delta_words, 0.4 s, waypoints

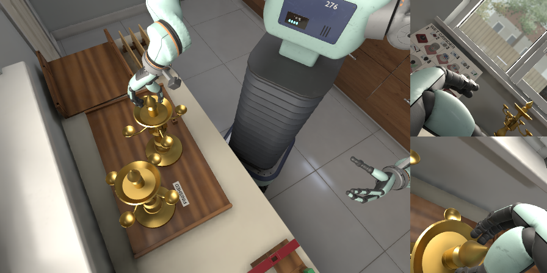R -135 517 397, 14 99 1, -99 14 -5, 39, tips 12 14 104, 20 65 105, 6 65 105. L 396 581 215, -92 -9 37, 37 9 93, 81, tips 13 10 103, 18 -89 104, 3 -89 105. Camera 829, 2 87 49, 100 -2 0

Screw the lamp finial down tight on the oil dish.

R up 1 tipnear 3 ccw 33 tipleft 7 open 1t499500500i500501500m500501500 L right 0 tipaway 0
